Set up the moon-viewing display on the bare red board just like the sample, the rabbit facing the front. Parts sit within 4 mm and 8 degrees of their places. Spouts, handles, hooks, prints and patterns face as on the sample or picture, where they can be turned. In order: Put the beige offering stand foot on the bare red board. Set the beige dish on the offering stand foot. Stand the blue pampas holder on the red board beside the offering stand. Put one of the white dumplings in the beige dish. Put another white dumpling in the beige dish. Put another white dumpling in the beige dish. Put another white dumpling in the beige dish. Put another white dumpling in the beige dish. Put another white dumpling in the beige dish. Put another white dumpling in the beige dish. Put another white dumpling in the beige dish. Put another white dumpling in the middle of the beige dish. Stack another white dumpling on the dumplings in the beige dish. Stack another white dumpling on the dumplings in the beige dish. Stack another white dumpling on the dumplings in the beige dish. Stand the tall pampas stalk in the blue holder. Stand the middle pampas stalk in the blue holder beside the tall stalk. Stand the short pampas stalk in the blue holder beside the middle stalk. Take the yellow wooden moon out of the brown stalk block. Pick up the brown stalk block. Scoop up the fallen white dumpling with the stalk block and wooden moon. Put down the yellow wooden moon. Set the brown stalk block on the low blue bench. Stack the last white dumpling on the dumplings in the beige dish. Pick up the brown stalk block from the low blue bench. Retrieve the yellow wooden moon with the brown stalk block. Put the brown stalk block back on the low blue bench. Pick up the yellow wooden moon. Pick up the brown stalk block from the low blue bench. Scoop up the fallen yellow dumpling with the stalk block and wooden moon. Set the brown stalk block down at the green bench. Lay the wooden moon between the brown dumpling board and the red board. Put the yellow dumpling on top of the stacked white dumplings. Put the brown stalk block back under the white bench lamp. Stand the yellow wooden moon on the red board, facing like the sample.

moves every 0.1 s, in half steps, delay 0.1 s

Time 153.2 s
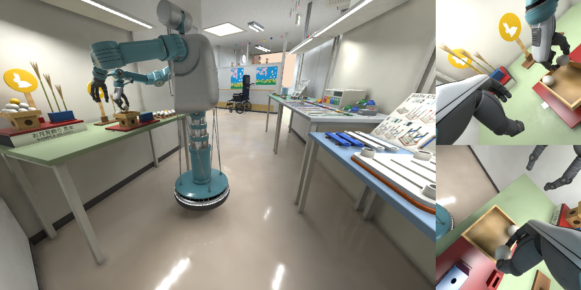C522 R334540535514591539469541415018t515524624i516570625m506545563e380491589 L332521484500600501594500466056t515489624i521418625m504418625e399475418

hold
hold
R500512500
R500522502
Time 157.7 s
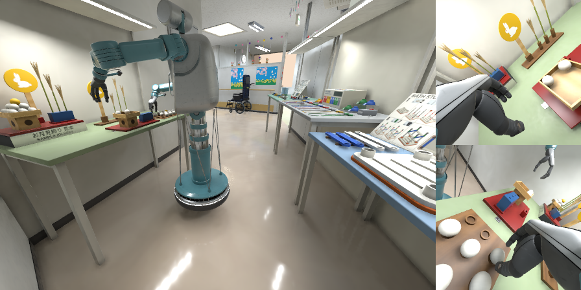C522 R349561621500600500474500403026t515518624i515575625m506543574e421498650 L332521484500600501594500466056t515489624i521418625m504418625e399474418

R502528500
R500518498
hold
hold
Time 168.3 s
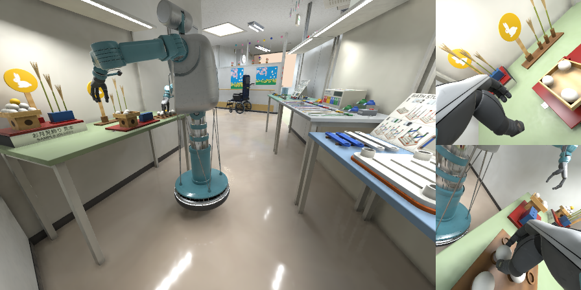C522 R379562617500600500474500404018t515524624i515570625m507543569e442483664 L332521485500600501594500466056t515489624i521418625m504418625e399475418

R477460422508520491500
R468466404510528490500m500500497
R466466397510530492500
R464466395510530492500
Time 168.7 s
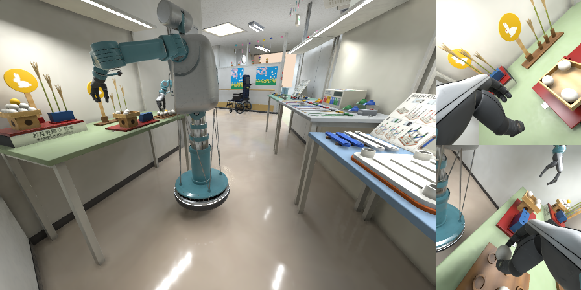C522 R375553603506600506461508408018t515524624i515570625m507543566e437488661 L332521485500600501594500466056t515489624i521418625m504418625e399475418

R466466395510530492500m500501498
R466466397510530490500
R466468397512530490500
R466468397512530492500
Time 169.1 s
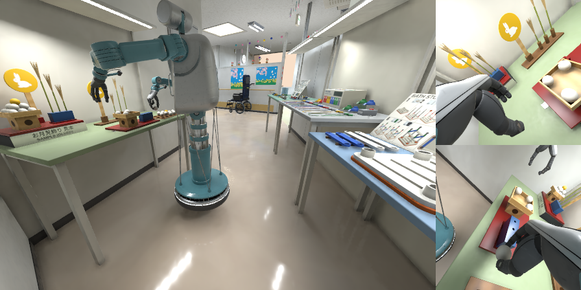C522 R368546581514598511443517419018t515524624i515570625m507544563e422502648 L332521485500600501594500466056t515489624i521418625m504418625e399475418

R466468395510530492500
R466472395510530490500
R464476395510530490500
R464480395510530492500
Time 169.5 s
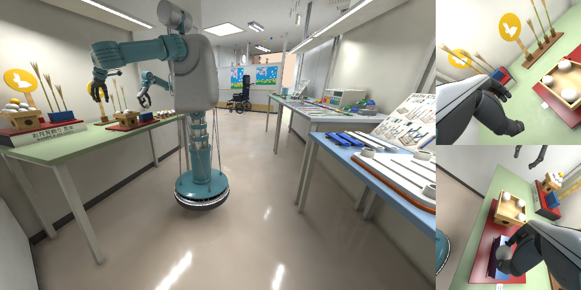C522 R361539559524596516429528435019t515524624i515570625m507544563e403508626 L332521485500600501594500466056t515489624i521418625m504418625e399475418

R464486393512528492500
R469496400510526492500e445466397
R473506413507522493500e452454423
R479518441505516497500e469464449
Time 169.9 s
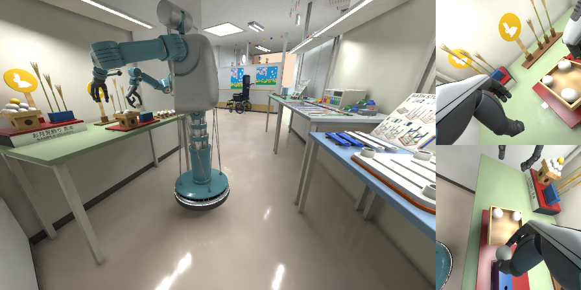C522 R354536537534592518420538454019t515524624i515570625m507544563e389504601 L332521484500600501594500466056t515489624i521418625m504418625e399475418

R490526469502510498500e491488472
R496524489500504500500
R498514498
R500504502
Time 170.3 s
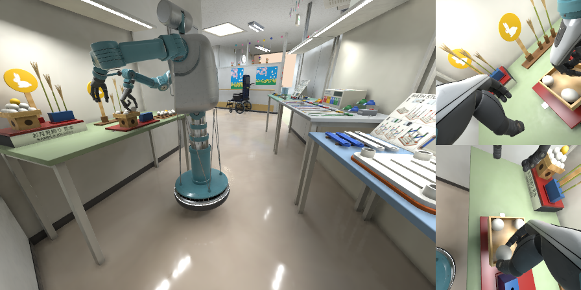C522 R351540529538591517417541462019t515524624i515570625m507544563e386500593 L332521485500600501594500466056t515489624i521418625m504418625e399474418

hold
hold
R502510502
R502522502
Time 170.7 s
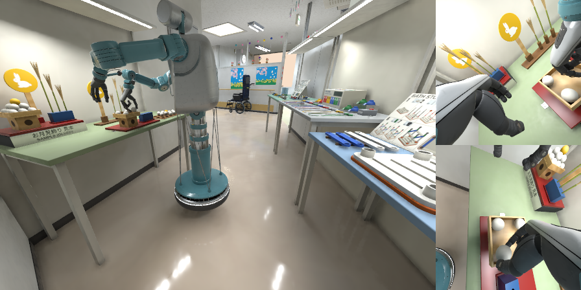C522 R351541529537591517417541462019t515524624i515570625m507544563e386500594 L332521485500600501594500466056t515489624i521418625m504418625e399474418

R502526502
R502520500
R502512500
R500504500
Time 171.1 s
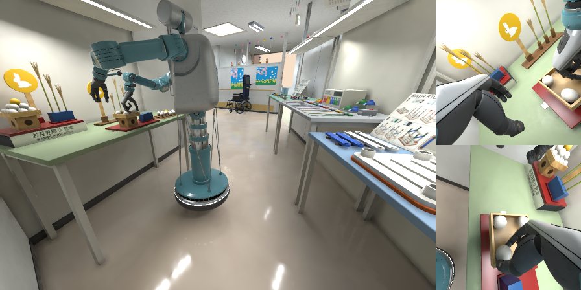C522 R351545529537591517417541462019t515524624i515570625m507544563e387502594 L332521485500600501594500466056t515489624i521418625m504418625e399474418

hold
hold
Rt501505499i501496499
Rt501500500i500499500
Rt500499500i500501500
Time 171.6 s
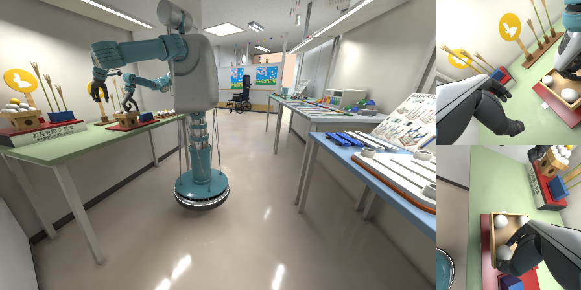C522 R351546529537591517417541462019t516524624i516570625m507544563e387503594 L332521485500600501594500466056t515489624i521418625m504418625e399474418

Rt500498500i500501500
R498492500i500501500
R496478497
R497468504m500500502
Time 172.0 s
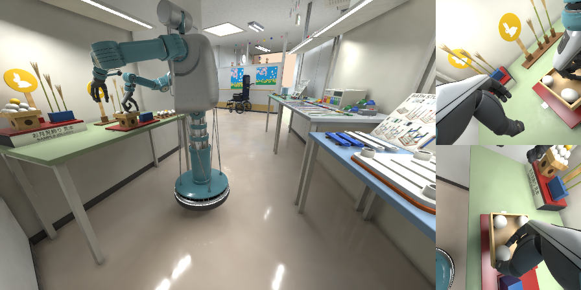C522 R351545529537591517417541462022t516522624i515572625m507544563e387502594 L332521485500600501594500466056t515489624i521418625m504418625e399474418

R500464518500502502500t500499500i500501500m500499506e490484520
R505470546499504506500m500498507e493482558
R513484578498506510500t500498500i500501500m500499507e509492589
R519500600496506509500i500501500m499500505
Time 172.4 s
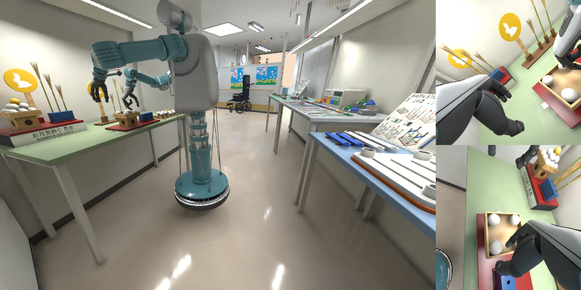C522 R351538535534593516415538463022t516521624i515573625m507543569e385499600 L332522484500600501594500466056t515489624i521418625m504418625e399474418

R519508608496508511500
R519512610496508511500m500501502
R521518610496508511500
R521522610497508514500
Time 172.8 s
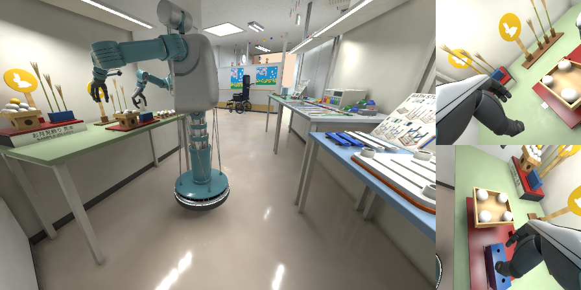C522 R355540558527596511410529467024t516520624i515574625m506543573e394501623 L332521484500600501594500466056t515489624i521418625m504418625e400474418

R519524610497508514500
R519526610496508511500
R519526610496508511500
R519526610497510514500
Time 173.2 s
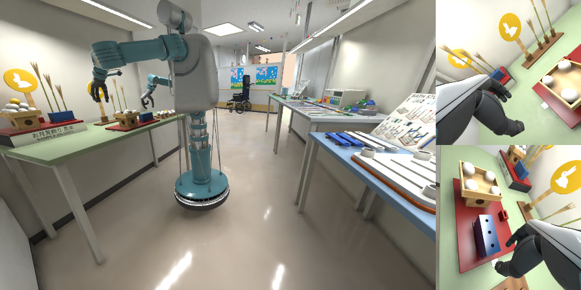C522 R359545581518598506406519472024t516520624i515574625m506544574e411499644 L332521485500600501594500466056t515489624i521418625m504418625e400474418

R521528608497510514500
R521528608495508513500
R519526608495508513500
R518526606497508514500
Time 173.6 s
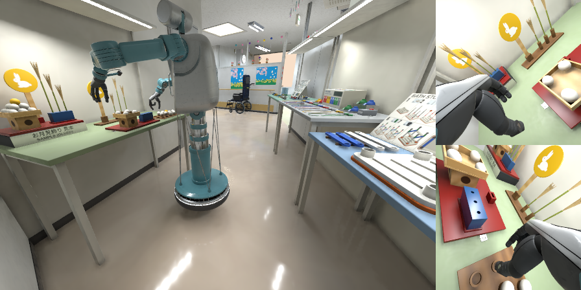C522 R363551604508600503403508478024t516520624i515574625m506544574e430487660 L332521485500600501594500466056t515489624i521418625m504418625e400474418

R516530595496508511500
R512530572496506507500
R506532540
R503526515500500502500
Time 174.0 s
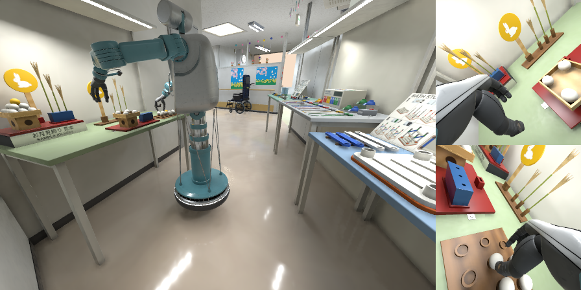C522 R366557622501600500402501482024t516520624i515574625m506544574e440475666 L332521485500600501594500466056t515489624i521418625m504418625e400474418

hold
hold
hold
R498512500t500496500i500504500
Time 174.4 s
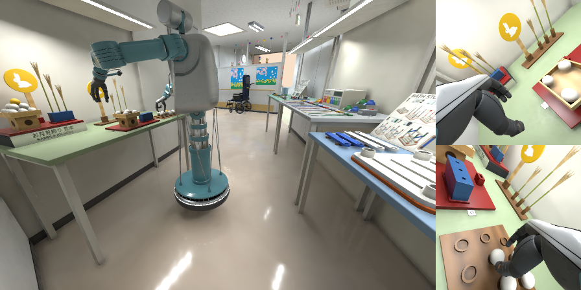C522 R366560623500600500402500482024t516520624i515574625m506544574e440475666 L332521484500600501594500466056t515489624i521418625m504418625e400474418

R498526500
R500532498
R500528498
R500518500
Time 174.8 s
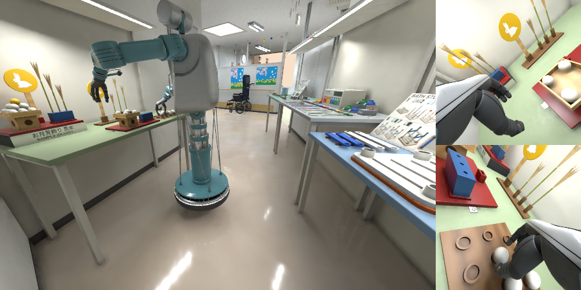C522 R366565623501600500402501482030t515516624i515577625m506544574e440479665 L332521485500600501594500466056t515489624i521418625m504418625e399474418

R500506500
hold
hold
Rt500506500i500495500
Rt500512500i500490500
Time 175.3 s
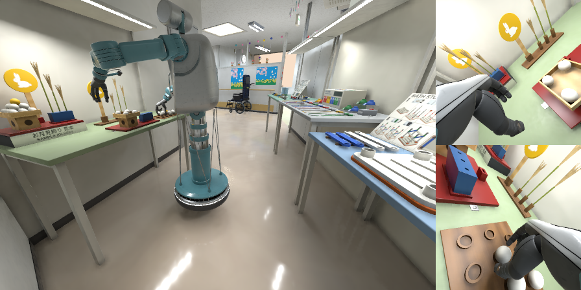C522 R366566623501600500402500482030t515516624i515577625m506544574e440480664 L332521485500600501594500466056t515489624i521418625m504418625e399474418

Rt500512500i500489500
Rt500501500i500499500
Rt500502499i500498499m500500499
Rt500507498i501493498m500500497
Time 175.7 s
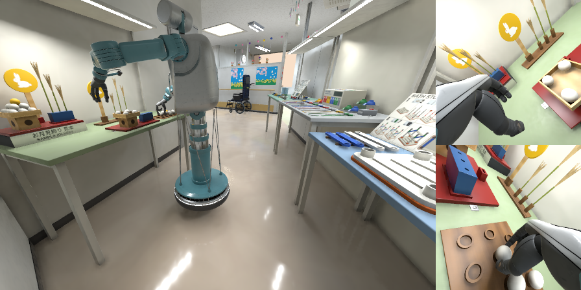C522 R366566623501600500402500482020t515522624i515571625m507544574e440480664 L332521485500600501594500466056t515489624i521418625m504418625e399474418

R500492500t501508498
R500478500t501510498i501491498m500500497
R497464493t501509499m500500497
R492452478500500502500m500500497
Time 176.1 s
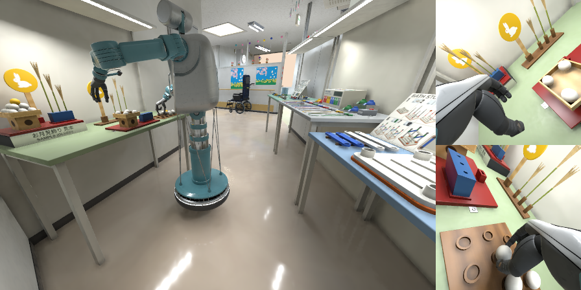C522 R365563623500600500402500482018t515524624i515570625m507544570e440479665 L332521485500600501594500466056t515489624i521418625m504418625e399474418

R484448456499498506500m500500497
R475452430498496510500m500500497
R471460411498496512500
R466462403496496511500m500500497
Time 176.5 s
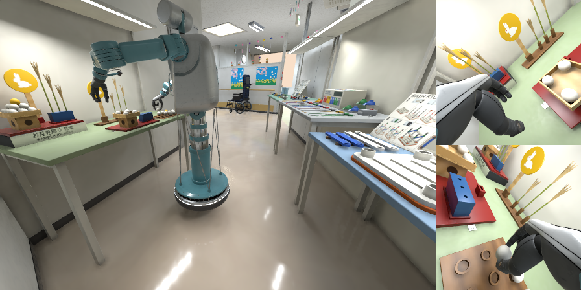C522 R362553611496600499402495480018t515524624i515570625m507544566e438479664 L332521485500600501594500466056t515489624i521418625m504418625e399474418

R466462403496496511500e460562467
R466462403498494512500e453560460
R469464402497494514500m500501498e451562451
R469464402495496513500e450560445
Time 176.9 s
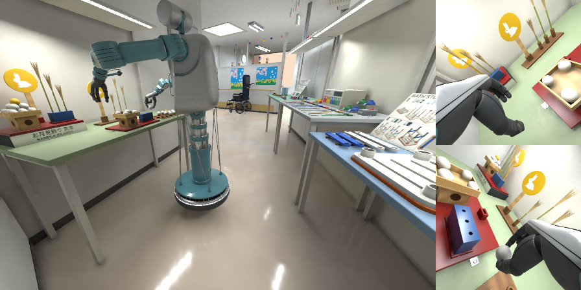C522 R354545591487599496404487477018t515524624i515570625m507544564e430492657 L332521485500600501594500466056t515489624i521418625m504418625e399474418

R468462404495496513500
R466462403496494511500
R469466402498494512500
R467468402498496512500
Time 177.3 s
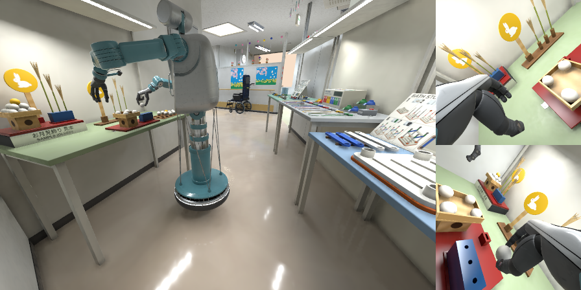C522 R347537570479597493406477474019t515524624i515570625m507545563e419504645 L332521485500600501594500466056t515489624i521418625m504418625e399474418

R467474402495496513500
R465482399495494513500e451524419
R467494400497494514500e457520418
R465506399497494514500e466520416
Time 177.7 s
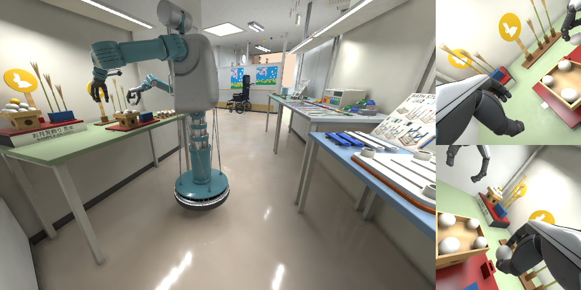C522 R339532548470595490410468472019t515524624i515570625m507545563e408511627 L332521485500600501594500466056t515489624i521418625m504418625e399474418

R468520406496496511500e477520420
R474528417496496509500e488516430
R481534441496496507500
R489536471
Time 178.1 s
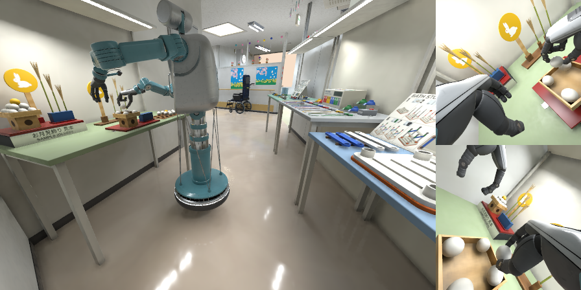C522 R333536529463592487413461469019t515524624i515570625m507545563e402515610 L332521484500600501594500466056t515489624i521418625m504418625e399474418

R498530491500500502500
hold
hold
hold
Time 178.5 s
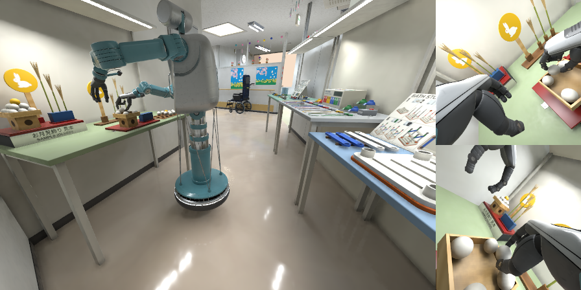C522 R332541527462591486414460469019t515524624i515570625m507545563e403517607 L332521485500600501594500466056t515489624i521418625m504418625e399474418

R502512502
R501522504
R501524504
R502520502
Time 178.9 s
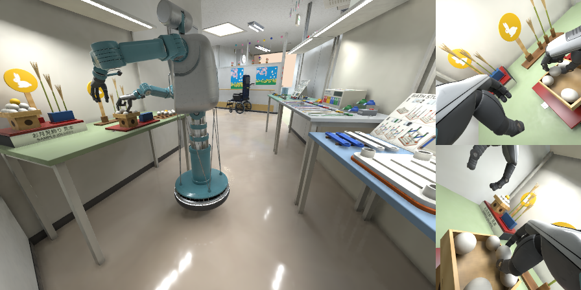C522 R332544527462592486414460469019t515524624i515570625m507545563e404518607 L332521485500600501594500466056t515489624i521418625m504418625e399474418

R500512500
hold
hold
R500500500
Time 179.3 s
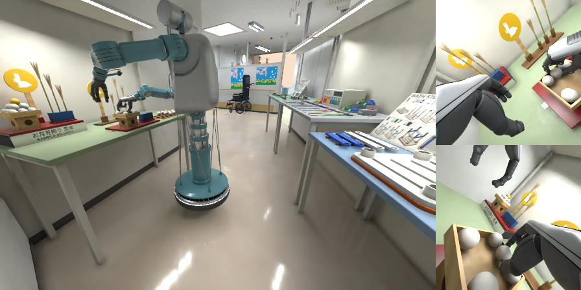C522 R332546528462592486414460469019t516524624i515570625m507545563e405519607 L332521485500600501594500466056t515489624i521418625m504418625e399474418

Rt500507498i501494499
Rt500502500i500498500
Rt500499500i500501500
Rt500499500i500501500
Rt500498500i500502500
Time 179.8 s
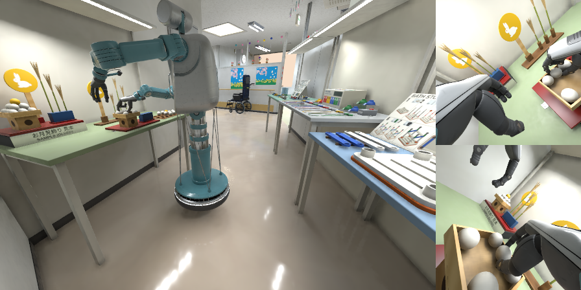C522 R333546528462591486414460469020t515523624i515571625m507545563e405519607 L332521485500600501594500466056t515489624i521418625m504418625e399474418

hold
R500498500
R504486501t500498500m500499503
R505470503m500499507
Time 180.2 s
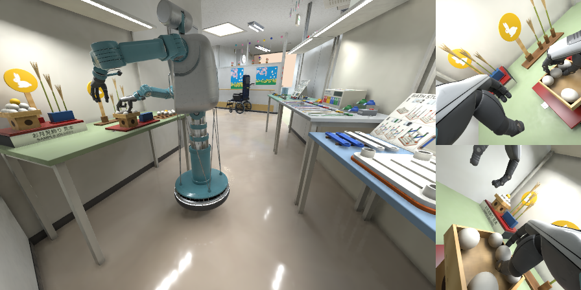C522 R333545528462592486414460469023t515521624i515573625m507545563e405519607 L332521485500600501594500466056t515489624i521418625m504418625e399474418

R507460518500500498500m500498507
R507456536501502496500i500501500m500499507e489482535
R511462566502504492500m500500505e496478558
R516472591502504490500e509476577
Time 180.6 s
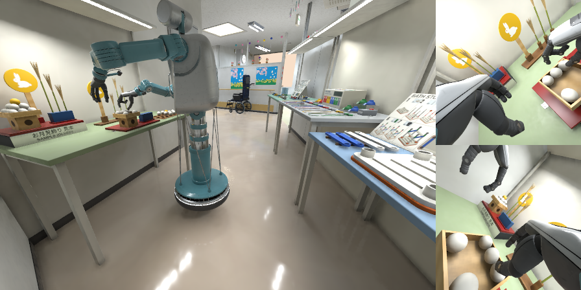C522 R334537533464592487413461470023t515520624i515573625m507543571e404516611 L332521484500600501594500466056t515489624i521418625m504418625e399474418

R520484606504504489500e521474588
R523494611505504487500m500500501e531468590
R521504610503506486500e537464589
R521512610502506488500
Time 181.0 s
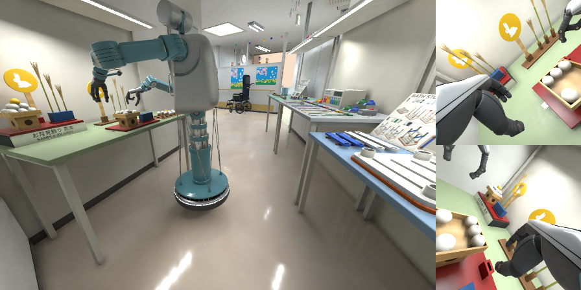C522 R339534555471595490409470472024t515520624i515574625m507543574e408511629 L332521485500600501594500466056t515489624i521418625m504418625e399474418

R519522610504504489500
R519528608505504487500
R520530606503504486500
R520530606502506488500
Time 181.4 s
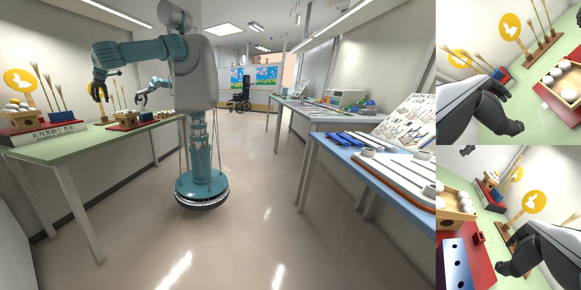C522 R343539579480598493406479474024t515520624i515574625m507543574e418502646 L332521485500600501594500466056t515489624i521418625m504418625e399474418

R521532608504506489500
R521532608504504489500
R519532608504504489500
R519532608502506488500
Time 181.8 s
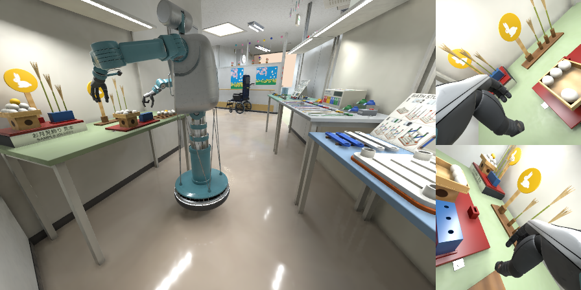C522 R348546602487599496403487477024t515520624i515574625m507543574e429491658 L332521485500600501594500466056t515489624i521418625m504418625e399474418

R520532606503506486500
R520532606505504487500
R517532599504504489500
R515534587502504490500
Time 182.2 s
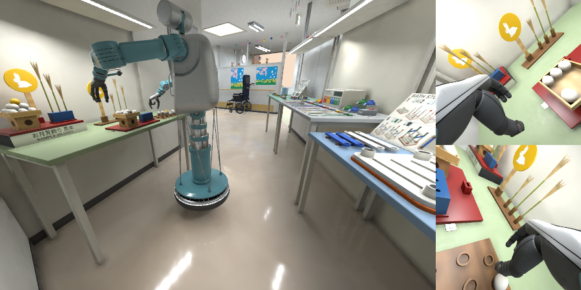C522 R352553624496600499402496481024t515520624i515574625m507543574e435479664 L332521485500600501594500466056t515489624i521418625m504418625e399474418

R511534555
R505532525500502498500
R502522509
hold
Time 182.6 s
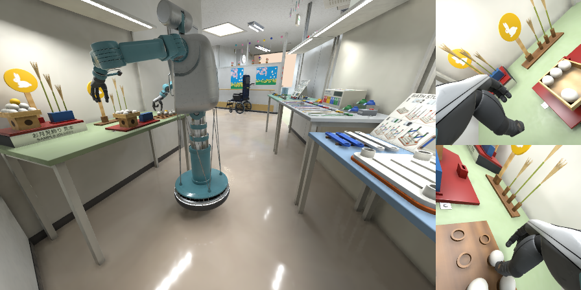C522 R354559634500600499402500482024t515520624i515574625m507543574e437477665 L332521484500600501594500466056t515489624i521418625m504418625e399474418

hold
hold
R498512498t500497500i500504500
R498524498
R500530498t500497500
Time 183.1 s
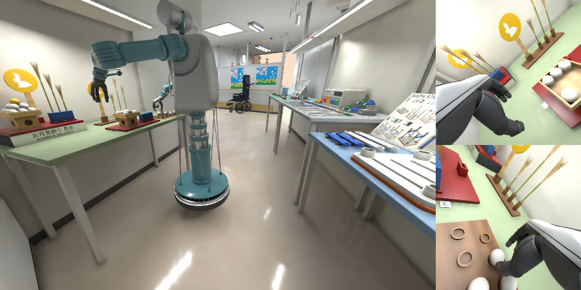C522 R354561635500600499402500483025t515519624i515575625m507543574e437478664 L332521484500600501594500466056t515489624i521418625m504418625e399474418

R500526500
R502518500
hold
hold
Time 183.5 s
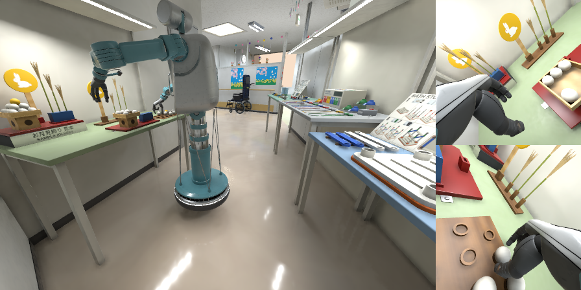C522 R354566634500600499402500483029t515517624i515578625m507543574e436482663 L332521485500600501594500466056t515489624i521418625m504418625e399474418

hold
Rt500506500i500495500
Rt500512500i500489500
Rt500512500i500489500
Rt500501500i501500500
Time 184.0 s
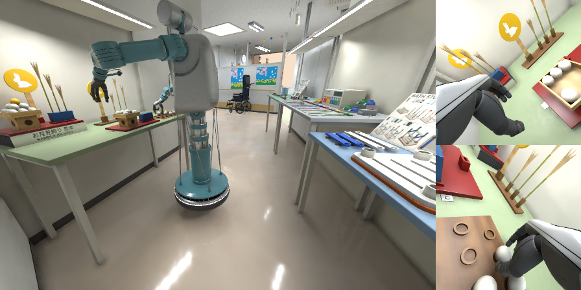C522 R354566634500600499402500483022t515521624i515573625m507543574e436482663 L332521485500600501594500466056t515489624i521418625m504418625e399474418

Rt501503499i501498499m500500499
Rt501507498i501494499m500500497
R498492500t501509498i500492499
R498478500t501510498i501490498m500500497
